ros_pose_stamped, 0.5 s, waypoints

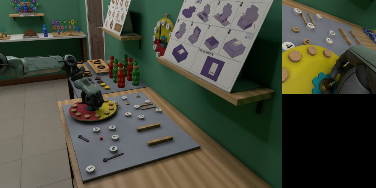R 483 -184 48, -1 0 -100, 8 -100 -1, 16, tips 22 32 128, 23 81 130, 8 53 86, -13 49 77. Base. Camera -303 -932 610, 79 45 -42, 51 -86 2
pose: {position: {x: 0.4835, y: -0.1845, z: 0.0476}, orientation: {x: -0.999, y: -0.041, z: 0.005, w: 0.002}}
gripper: {position: 0.0158}
thumb: {thumb_x: 0.0225, thumb_y: 0.0319, thumb_z: 0.1280}
index: {index_x: 0.0233, index_y: 0.0809, index_z: 0.1305}
middle: {middle_x: 0.0083, middle_y: 0.0527, middle_z: 0.0862}
ring: {ring_x: -0.0131, ring_y: 0.0489, ring_z: 0.0769}
base: {forward: 0.0000, left: 0.0000, turn_left: 0.000}

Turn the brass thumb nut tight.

pose: {position: {x: 0.4853, y: -0.1863, z: 0.0478}, orientation: {x: -0.944, y: -0.330, z: -0.001, w: 0.000}}
gripper: {position: 0.0159}
thumb: {thumb_x: 0.0220, thumb_y: 0.0317, thumb_z: 0.1290}
index: {index_x: 0.0233, index_y: 0.0810, index_z: 0.1304}
middle: {middle_x: 0.0083, middle_y: 0.0527, middle_z: 0.0886}
ring: {ring_x: -0.0132, ring_y: 0.0485, ring_z: 0.0793}
